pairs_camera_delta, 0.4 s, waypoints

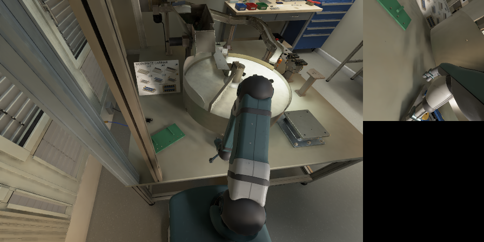R 247 186 945, 30 55 78, -17 -77 61, 96, tips 15 -10 124, 24 103 125, 6 103 125. Base. Camera 919, 0 -62 -79

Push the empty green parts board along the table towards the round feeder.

position x=-14 y=-7 z=+6 rotation rx=+1.0 ry=-1.1 rz=-0.1 grip=-22 thumb thumb_x=+0 thumb_y=+13 thumb_z=+1 index index_x=+0 index_y=-12 index_z=+1 middle middle_x=+0 middle_y=-12 middle_z=+0 | base forward=+0 left=+0 turn_left=+0.0
